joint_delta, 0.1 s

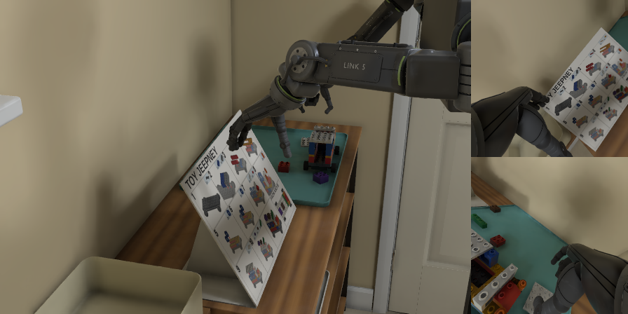R joints 49 100 -100 99 -9 7 109, 334 -515 906, 2 19 -98, 100 -9 0, 40, tips 13 3 97, 13 76 98, 5 37 62, -8 35 54, -19 33 48. L joints 117 74 -120 121 78 -49 28, 482 258 1119, 0 0 -100, -91 42 0, 81, tips 13 10 103, 18 -89 104, 3 -90 105, -11 -90 102, -24 -88 86. Torso joints 831. Base. Camera 465 1296 1570, 6 -91 -41, -100 -6 -1

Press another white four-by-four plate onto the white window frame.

R719435243389739528232501t500500500m500500500r500499501l501500501 B500500500
